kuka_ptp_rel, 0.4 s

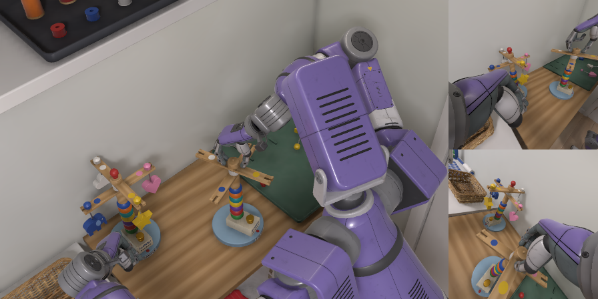R joints 147 38 -101 129 81 -72 79, 418 -34 291, 1 0 -100, 96 28 1, 36, tips 15 21 124, 24 72 126, 6 72 125, -10 41 64. L joints 95 86 -60 98 127 -73 -9, 423 323 267, -25 -43 -87, -87 50 0, 0, tips 21 -44 81, 17 -48 125, 6 -44 74, -10 -40 66. Torso joints 460. Base. Camera -219 681 1344, 47 -50 -72, -77 -63 -6

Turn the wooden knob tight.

R: PTP_REL {A1 -10.55, A2 6.83, A3 7.20, A4 -9.31, A5 21.66, A6 11.72, A7 -61.42}
R: GRIP(35.8)
L: PTP_REL {A1 -0.03, A2 -0.02, A3 -0.02, A4 -0.08, A5 0.02, A6 -0.01, A7 -0.07}
